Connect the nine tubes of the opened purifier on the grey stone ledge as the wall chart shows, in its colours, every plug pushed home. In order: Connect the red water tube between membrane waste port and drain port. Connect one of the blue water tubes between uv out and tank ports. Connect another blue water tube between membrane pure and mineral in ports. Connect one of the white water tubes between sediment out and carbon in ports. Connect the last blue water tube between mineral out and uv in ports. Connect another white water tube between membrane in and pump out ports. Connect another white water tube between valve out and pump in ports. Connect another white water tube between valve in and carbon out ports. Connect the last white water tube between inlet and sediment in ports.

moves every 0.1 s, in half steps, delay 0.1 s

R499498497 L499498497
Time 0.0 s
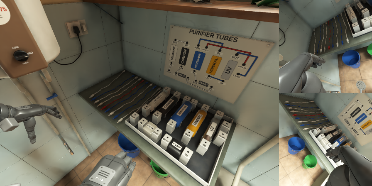C540 R482594273500600500532500595096t515488623i521606624m504606625r487607622l472604602e526595218 L410602322500600500468500405096t515512623i521394624m504394625r487393622l472396602e341602285

R501500498 L499500497
hold
Re507494497 L500500500e494494499
R498500499e509486493 Le490486497
Re513480489 Le486480496
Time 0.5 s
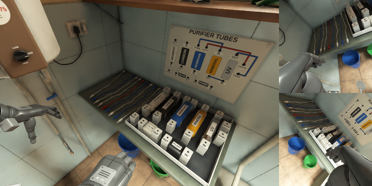C540 R482594273500600500532500595096t515488623i521606624m504606625r487607622l472604602e526595218 L410603322500600500468500405096t515512623i521394624m504394625r487393622l472396602e341602285

Re513480489 L499502497e485480498
Re514478488 Le484478495
Re514476485 Le484474492
Re515474483 Le482472491
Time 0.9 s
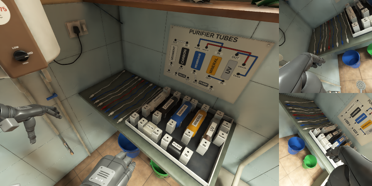C540 R481594273500600500533500595096t515488623i521606624m504606625r487607622l472604602e528591215 L410603322500600500468500405096t515512623i521394624m504394625r487393622l472396602e337598284

R501500498e515472483 Le484470492
Re515470483 Le482468491
Re513468482 Le483466490
Re512468484 Le485466491
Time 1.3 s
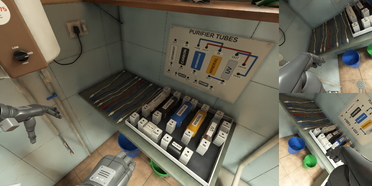C540 R482594273500600500532500595096t515488623i521606624m504606625r487607622l472604602e531585212 L410603322500600500468500405096t515512623i521394624m504394625r487393622l472396602e334592282

Re510468483 Le485466491
R499498497e509468485 Le486466492
Re509468485 L499498497e487466490
Re508468486 Le489466491
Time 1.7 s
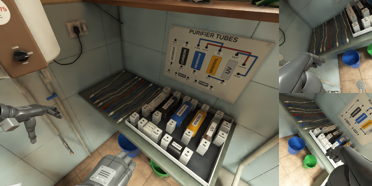C540 R482594273500600500532500595096t515488623i521606624m504606625r487607622l472604602e533578208 L410603322500600500468500405096t515512623i521394624m504394625r487393622l472396602e330584279

Re506468485 L499496497e489466491
R499496497e505470487 Le491468492
Re504474489 Le491474495
Re504480493 Le493480496
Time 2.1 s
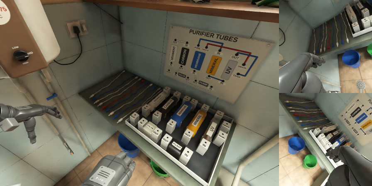C540 R482594273500600500532500595096t515488623i521606624m504606625r487607622l472604602e534573206 L410603322500600500468500405096t515512623i521394624m504394625r487393622l472396602e329579278

Re503484495 L499496497e495484497
R499496497 Le497488498
hold
hold
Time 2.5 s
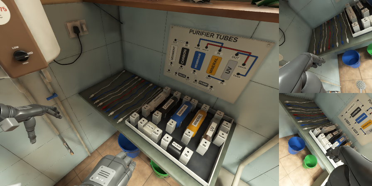C540 R482594273500600500532500595096t515488623i521606624m504606625r487607622l472604602e535569205 L410602322500600500468500405096t515512623i521394624m504394625r487393622l472396602e328575278

hold
hold
hold
B501498496
B504494486
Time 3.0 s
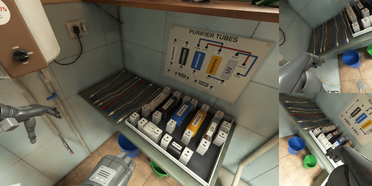C540 R482594273500600500533500595096t515488623i521606624m504606625r487607622l472604602e535570205 L410602322500600500468500405096t515512623i521394624m504394625r487393622l472396602e328575278

B507489472
B510483458
B513478447
B515473437
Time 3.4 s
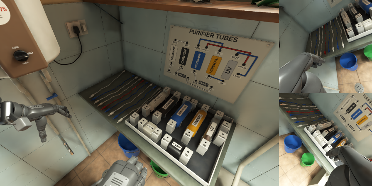C540 R491594269500600500539500592096t515488623i521606624m504606625r487607622l472604602e540570197 L423602323500600500461500408096t515512623i521394624m504394625r487393622l472396602e339575284

B516470429
B517468424
B518467421
B518467421
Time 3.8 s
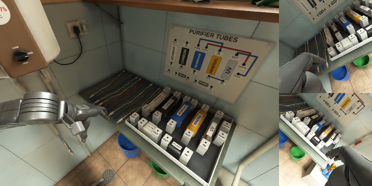C540 R520594254500600500556500583096t515488623i521606624m504606625r487607622l472604602e553570174 L464602320500600500444500417096t515512623i521394624m504394625r487393622l472396602e373575299

B518468422
B517470427
B515473434
B513476443
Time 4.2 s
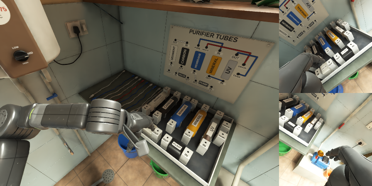C540 R548594231500600500573500568096t515488623i521606624m504606625r487607622l472604602e562569146 L507602308500600500427500432096t515512623i521394624m504394625r487393622l472396602e414575307

B511481455
B508486467
B505492480
B502499493
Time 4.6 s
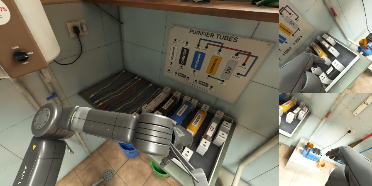C540 R562594213500600500582500557096t515488623i521606624m504606625r487607622l472604602e564569127 L532602295500600500418500442096t515512623i521394624m504394625r487393622l472396602e440575308

B504506500
B509513501
B515521500
B520528500
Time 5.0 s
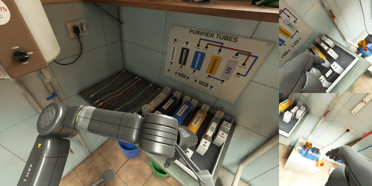C540 R562594214500600500583500556096t515488623i521606624m504606625r487607622l472604602e564569129 L533602296500600500418500443096t515512623i521394624m504394625r487393622l472396602e442575311

B525535500
B530541500
B533547500
B537552500
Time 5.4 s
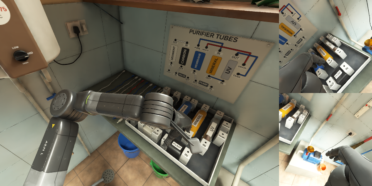C540 R563594231500600500583500556096t515488623i521606624m504606625r487607622l472604602e565569145 L534602313500600500418500443096t515512623i521394624m504394625r487393622l472396602e442575327

B540555500
B541557500
B542559501
B543561500
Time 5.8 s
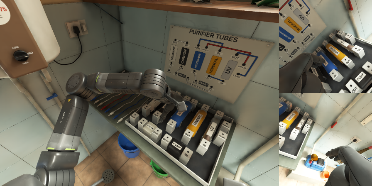C540 R563594259500600500583500556096t515488623i521606624m504606625r487607622l472604602e565569172 L535602341500600500418500443096t515512623i521394624m504394625r487393622l472396602e443575354

B543560500
B542558500
B540556501
B537552500
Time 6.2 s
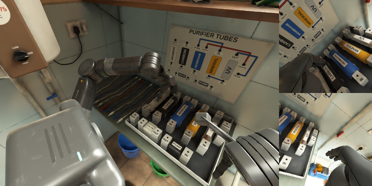C540 R564594290500600500583500556096t515488623i521606624m504606625r487607622l472604602e566569203 L535602372500600500418500443096t515512623i521394624m504394625r487393622l472396602e444575385

B534547500
B531542500
B525535500
B521529500
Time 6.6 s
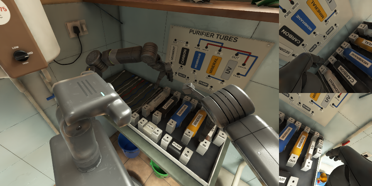C540 R564594315500600500582500557096t515488623i521606624m504606625r487607622l472604602e567569227 L536602397500600499418500443096t515512623i521394624m504394625r487393622l472396602e444575409

B515522500
B510514500
hold
hold
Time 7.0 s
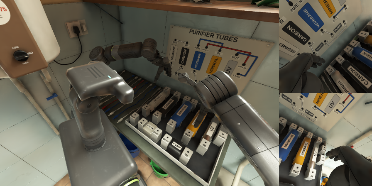C540 R565594326500600500583500556096t515488623i521606624m504606625r487607622l472604602e567569239 L536602408500600499418500443096t515512623i521394624m504394625r487393622l472396602e444575421

hold
hold
hold
hold
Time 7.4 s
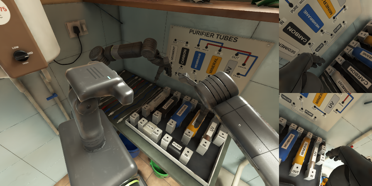C540 R565594325500600500583500556096t515488623i521606624m504606625r487607622l472604602e567569239 L536602407500600500418500443096t515512623i521394624m504394625r487393622l472396602e444575421

hold
hold
hold
hold
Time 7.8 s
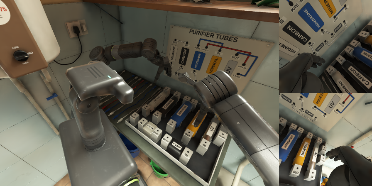C540 R565594326500600500583500556096t515488623i521606624m504606625r487607622l472604602e567569239 L536602408500600500418500443096t515512623i521394624m504394625r487393622l472396602e444575421

L498498499i498500500m500512501r500507501l500501500
Li496500500m500543488r500533498l502518507
Li495500500m501559464r502561474l505549500
Lm502544454r502555453l507563475
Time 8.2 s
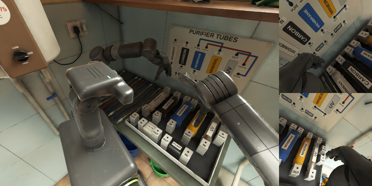C540 R565594326500600500583500556096t515488623i521606624m504606625r487607622l472604602e567569239 L536602408500600500418500443095t515512623i519394624m504411625r487404623l472400604e444575421

Li498500500m502520465r504531452l505544455
Lr502506471l503516461
Lm500502493r500501491l501501481
Lm500501495r500500494l501500493
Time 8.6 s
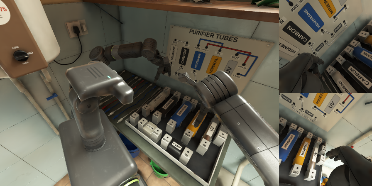C540 R565594326500600500583500556096t515488623i521606624m504606625r487607622l472604602e567569239 L536602408500600500418500443072t515512623i516395624m506456579r490460572l478462568e444575421

Ll501500496
Ri501500500r500494501l500499500 Lr500500498l501500498
Ri502500500m501500500r500467498l502482507 Lr500500499l500500499
Rm502500500r502438474l505451500
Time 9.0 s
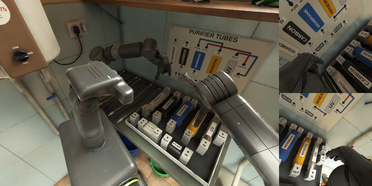C540 R565594326500600500583500556096t515488623i522605624m504606625r487603622l472603603e567569239 L536602408500600500418500443072t515512623i516395624m506457574r490460567l479461561e444575421

Ri502500500m502500500r502444453l507437475
Rr503469452l505456455
Rl503483458
Rl500499479
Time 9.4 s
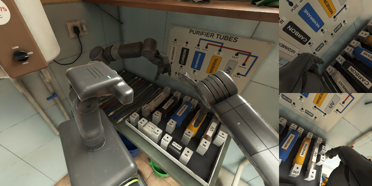C540 R565594326500600500583500556096t515488623i524605624m506606625r490541579l478539582e567569239 L536602408500600500418500443072t515512623i516395624m506457574r490460566l479461560e444575421

Rl501500496
R496500502t500505501i500492501m500495500r500500496l501501498 L504498498498504499500t500495501i500504501
R491502507500496500500t500510501i500486501m500489500 L513502494496510500500t500490501i500510501
R483508518500492500500t500511501i500486501m500488500l500501498 L530510492490522497500t500488501i500511501
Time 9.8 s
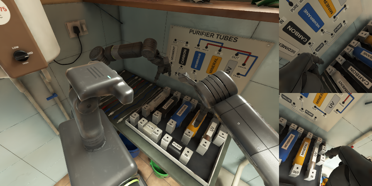C540 R565594326500600500583500556096t515489623i524603625m506605625r490540570l479538562e567569240 L536602408500600500417500444070t515511623i516396624m506457574r490460566l479461560e444575421

R475516530501488498500t500513500i500489500m500488500 L549520492487536495500t500487500i500513500
R467522543503486499500t500512500i500489500m500488500 L563530500485548491500t500487500i500513500
R463526550503482499500t500513500i500489500m500488500 L566542514486558485500t500487500i500513500
R459530553503480502500t500513500i500489500m500488500 L556552536492560479500t500486500i500513500
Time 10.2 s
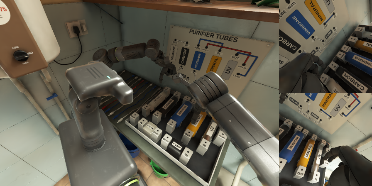C540 R561597331500600500579500562068t515504624i524586626m506590625r490540567l479539560e568569244 L545606407502600492407498462046t515495624i516412625m506457574r490460566l479461560e449580423

R457532553503480502500t500512500i500488500m500488500 L539562560502560473500t500488500i500512500
R456532550504482505500t500510500i500495500m500488500 L515564581515556472500t500490500i500512500e475574522
R454530549506482506500t500509500i500494500m500495500e505504538 L492566595527552470500t500492500i500506500e460568520
R453532547508482507500t500502500m500495500 L471562604539546470500t500493500i500504500e443560517
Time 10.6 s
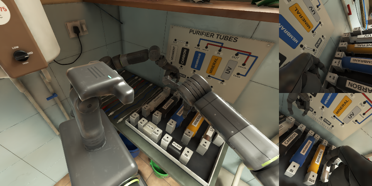C540 R552604343498600502569500572038t515520624i524573626m506573625r490540567l479539560e570571254 L554619419514599491401514505021t515479624i516429625m506457574r490460566l479461560e447597428

R453530547507482509500t500503500 L454558605547540472500t500497500i499503500
R454532545507482509500t500504499i500496499m500496499r500501499 L438552603554534476500t499500500i499501500
R454530545507482511500t500501500i500499500m500499500 L427546594560532482500t500494498i500508498m500500499r500500499l500499499
R454532545511482513500t500501500 L415540587562530486500t500499500i500501500m500499500r500501500
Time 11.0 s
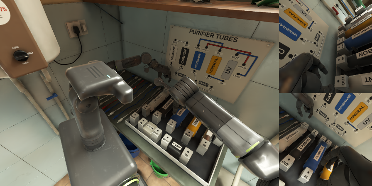C540 R543610353492600506560500580029t515525624i524568625m506569625r490540566l479539560e571573261 L545630440531594515410524535016t515475624i515432625m506457574r490460566l479461560e433607430

R453530544511484516500 L404536578564528490500t501494499i501506499r500500499
R453530544511484516500 L398534574562524493500t501488497i502511497m500500498r500500497l501500498
R453528544512486519500 L396530573556522496500t500501501i500499501m500500501r500500501l501500500
R454530545512488519500 L403528580542518500500r500500501
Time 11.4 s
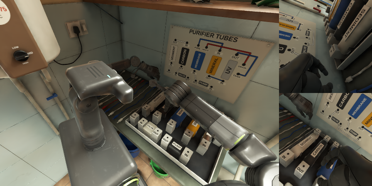C540 R535615361483598510552500585029t515525624i524569626m506569625r490541566l479539560e572577267 L530636455541581541418513556006t516468623i516439624m506456573r490460565l478461559e419611429

R457532544510490518500e504528540 L415528591528512500500t499508502e452500487
R458534543508492514500 L430528598516506500500i499497500e476500493
R461532537506496510500 L441530598
R465528531 L456532581
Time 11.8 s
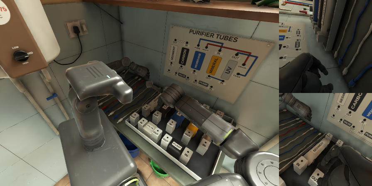C540 R526622370471595514546500589029t515525624i524569626m506569625r490541566l479539560e573583274 L514641472546571554423501564013t515473624i516434626m506456574r490460566l479461559e408612426

R476520521 L469530556
R484512511502500501500 L483520529
L492508509
hold
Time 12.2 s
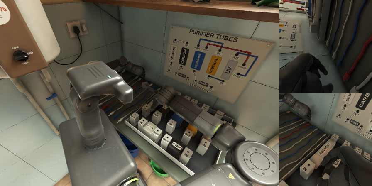C540 R521626375469594515545500589029t515525624i524569626m506569625r490541566l479539560e572585281 L507647485546570554424500565013t515473624i515434625m506456575r490460566l479461559e410614426

R500500496
hold
hold
hold
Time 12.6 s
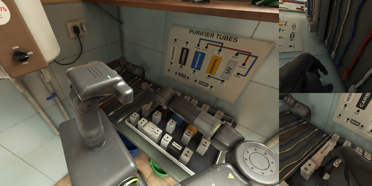C540 R521627375469594516545500589029t515525624i524569626m506569625r490541566l479539560e572585281 L507647485546570554424500565013t515473624i515434625m506456575r490460566l479461559e410614426

R499496497
R500494496 L499494495
hold
hold
hold
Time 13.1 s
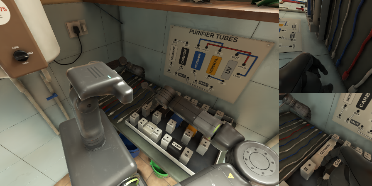C540 R521626375469594516545500589029t515525624i524569626m506569625r490541566l479539560e572585281 L507647485546570554424500564013t515473624i515434625m506456575r490460566l479461559e410614426

L501506498504500498500
L499516497509502493500
L500532496514504488500
R498498496 L498540496517504482500
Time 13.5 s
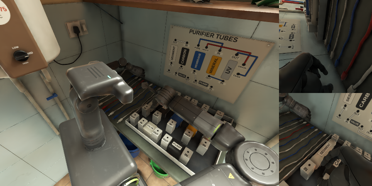C540 R521626375469594516545500589029t515525624i524569626m506569625r490541566l479539560e572585281 L507650485549566557424500565013t515473624i515434625m506456575r490460566l479461559e408615426

L498546496519502484500
L497542498515502486500
L499534497510502492500
L498522499505500496500
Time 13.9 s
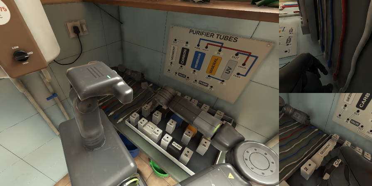C540 R521626375469594516545500589029t515525624i524569626m506569625r490541566l479539560e572585281 L507658485555556562425500566013t515473624i515434625m506456575r490460566l479461559e405617424

L499510497
hold
hold
hold
hold
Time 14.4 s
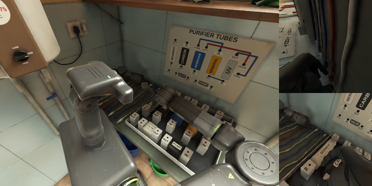C540 R521626375469594516545500589029t515525624i524569626m506569625r490541566l479539560e572585281 L507660485556555563425500566013t515473624i515434625m506456575r490460566l479461559e405618424

L501498498
L501500498
L501502498
L499504497
L499504497
L499504497
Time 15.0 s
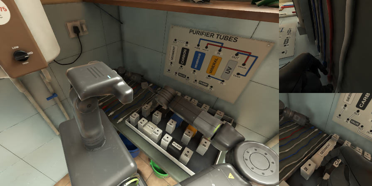C540 R521626375469594516545500589029t515525624i524569626m506569625r490541566l479539560e572585281 L507661485556555563425500566013t515473624i515434625m506456575r490460566l479461559e405618424

L499504497
L499504497
L499504497
L499504497
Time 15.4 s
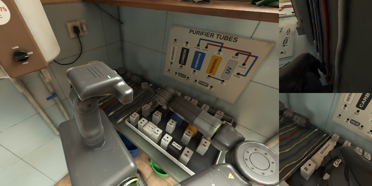C540 R521626375469594516545500589029t515525624i524569626m506569625r490541566l479539560e572585281 L507663485556555563425500566013t515473624i515434625m506456575r490460566l479461559e405619424

L499506497
L499496497t501500500
hold
hold
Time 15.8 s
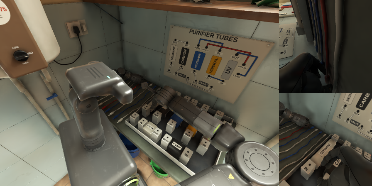C540 R521626375469594516545500589029t515525624i524569626m506569625r490541566l479539560e572585281 L507663485556554563425500566013t514473624i515433625m506456575r490460566l479461559e405619424

hold
hold
Lt501501500
hold
L502498497t502501500
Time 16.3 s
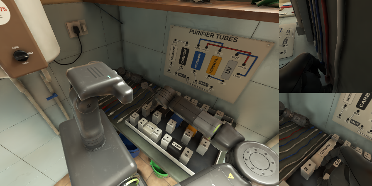C540 R521626375469594516545500589029t515525624i524569626m506569625r490541566l479539560e572585281 L507663485556555563425500566013t514473624i515433625m506456575r490460566l479461559e405619424

hold
hold
hold
Lt501495500i500504500
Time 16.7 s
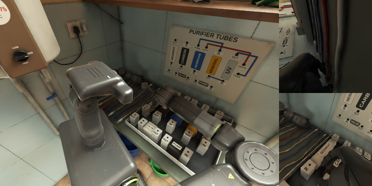C540 R521626375469594516545500589029t515525624i524569626m506569625r490541566l479539560e572585281 L507663485556555563425500566014t515474624i515433625m506456575r490460566l479461559e405619424

hold
Li500505500
Lt501495500i501505500
Li501505500
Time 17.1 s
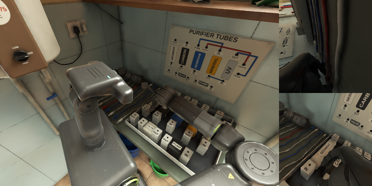C540 R521626375469594516545500589029t515525624i524569626m506569625r490541566l479539560e572585281 L507663485556555563425500566009t515470624i515437626m506456574r490460566l479461559e405619424

Lt501496500i501506500
L501500498t500496500i501507500
Lt500495500i501507500
Lt500495499i501507498m500500499
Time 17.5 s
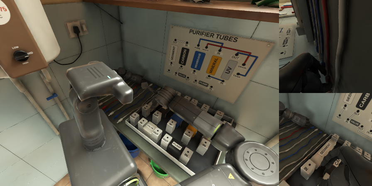C540 R521626375469594516545500589029t515525624i524569626m506569625r490541566l479539560e572585281 L507662485556555563425500566004t515467625i515440626m506456574r490460566l479461559e405619424

Lt501489496i502512495m500500497r500499498l500500498
Lt502483493i503518492r500500497
L498500499t502484494m500500497l500500497
L497494498t502484495i503519493m500500497r500500497
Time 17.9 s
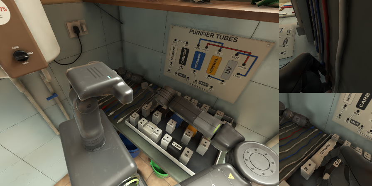C540 R521626375469594516545500589029t515525624i524569626m506569625r490541566l479539560e572585281 L508662485556555562425500566002t515466624i516441626m506456572r490460564l479461558e406619424

L497484498t502484495m500500497r500500497l501499498
L497478498m500500497l501499498
L499480497t501488497i502513496m500500497r500500497l500499498
Lt501492498i502508498m500500497l500500498
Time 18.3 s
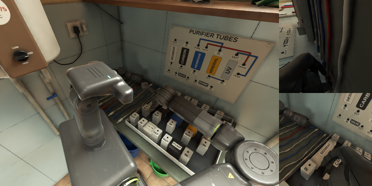C540 R521626375469594516545500589029t515525624i524569626m506569625r490541566l479539560e572585281 L507661485556555563425500566002t515466624i516442626m506456569r490460561l479460555e405618424

Lt501491498m500500497r500499497l500500498
L499496497i501509497m500500497l500499498
hold
Lr499498499
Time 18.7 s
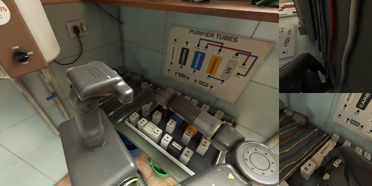C540 R521626375469594516545500589029t515525624i524569626m506569625r490541566l479539560e572585281 L507660485556555563425500566003t515467625i516441626m507456565r490459558l479459553e405618424

L499492497t501485495i502514495
L498484496499500502500t502482494i503517494m500499499
L497472493496500502500r500499499l500500499
L496460491494500506500
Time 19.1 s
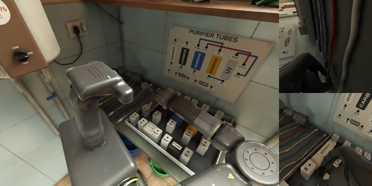C540 R521626375469594516545500589029t515525624i524569626m506569625r490541566l479539560e572585281 L507659485555555563425500566003t515466625i516442626m507456564r490458557l478458552e405618424

L494446490489500510500m500500499
L494436487486500512500
L493424484482498515500
L491414480478496517500
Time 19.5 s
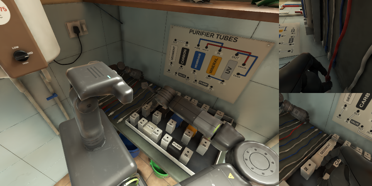C540 R521626375469594516545500589029t515525624i524569626m506569625r490541566l479539560e572585281 L506651483552562559425500566003t515466625i516442626m507455563r490457556l478458551e404616424

L487404478475494522500
L484400476472494523500
L483398474468492525500t502480493i503520492e541468513
L482402471468490525500t502476491i504523490e549460515
